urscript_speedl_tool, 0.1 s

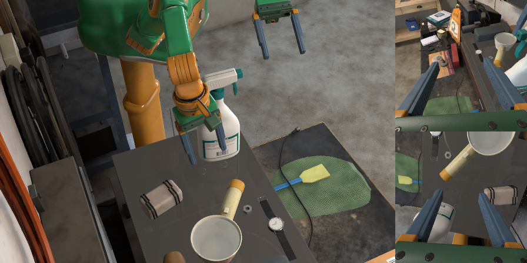R -23 817 665, 15 99 -5, -91 12 -40, 60. L 160 743 897, 15 39 -91, -99 1 -16, 75. Camera 1227, -4 75 66, 100 5 0

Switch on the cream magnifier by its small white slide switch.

speedl(in_tool([0.037, 0.027, 0.100, -0.17, 0.16, -0.66]), a=5) # right
rq_move(190) # right
speedl(in_tool([0.000, 0.000, 0.000, 0.00, 0.00, 0.00]), a=5) # left
rq_move(17) # left
